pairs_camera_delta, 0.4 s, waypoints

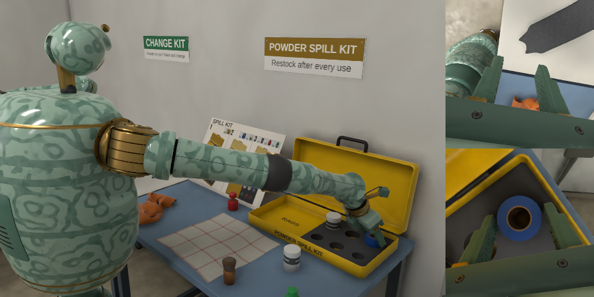R 452 264 1107, 51 75 42, 33 28 -90, 58. L -522 -35 1467, 1 95 32, 75 -22 62, 40. Base. Camera 653, -2 -95 -31

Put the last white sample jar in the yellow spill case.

R: position x=-20 y=-63 z=-27 rotation rx=+0.1 ry=+0.1 rz=+0.0 grip=+17 | L: position x=+0 y=+0 z=+0 | base forward=+0 left=+0 turn_left=+0.1
